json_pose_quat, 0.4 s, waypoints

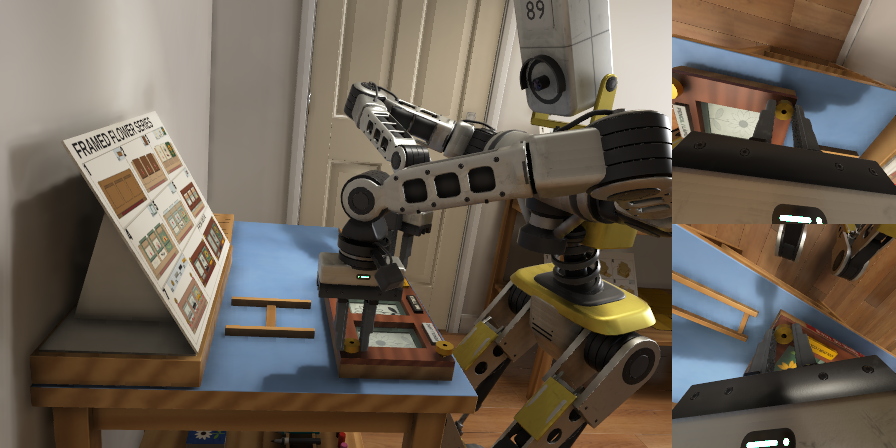R 304 -101 52, 0 0 -100, -48 88 0, 23. L 515 178 53, 0 0 -100, 97 -25 0, 23. Base. Camera 783 739 403, -36 -89 -28, -93 34 10
{"right": {"position": [0.304, -0.101, 0.052], "rotation": [0.001, -0.249, 0.968, 0.001], "gripper": 0.023}, "left": {"position": [0.515, 0.178, 0.053], "rotation": [0.001, 0.790, 0.613, -0.001], "gripper": 0.023}, "base": [0.000, 0.000, 0.000]}

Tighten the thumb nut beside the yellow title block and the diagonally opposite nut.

{"right": {"position": [0.304, -0.101, 0.053], "rotation": [0.001, 0.212, 0.977, 0.000], "gripper": 0.015}, "left": {"rotation": [0.001, 0.980, 0.197, -0.001], "gripper": 0.015}}
